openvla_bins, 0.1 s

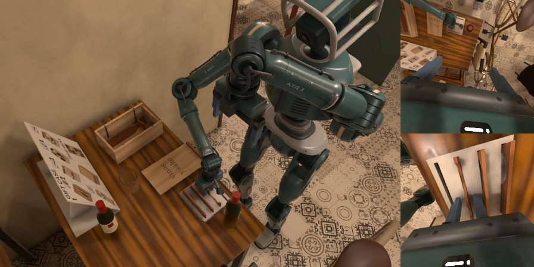R 32 238 1385, -4 62 79, -76 49 -42, 28. L 81 -16 781, -4 61 79, 65 61 -45, 110. Base. Camera 2025, 4 -61 -79

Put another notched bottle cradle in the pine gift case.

128 128 128 128 128 128 1 128 128 128 128 128 128 255 128 128 128
